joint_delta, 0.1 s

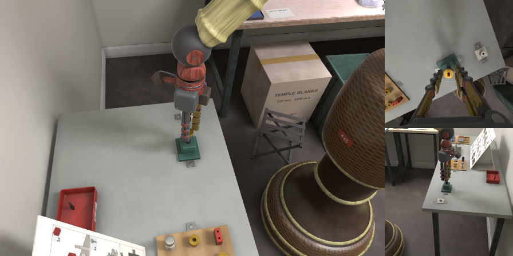R joints 11 39 15 83 0 42 -154, 683 -124 97, 0 0 -100, -61 -80 0, 35. Torso joints 254. Camera 869 345 748, -24 -57 -79, -94 34 4

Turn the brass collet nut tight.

R501498502500502498378465
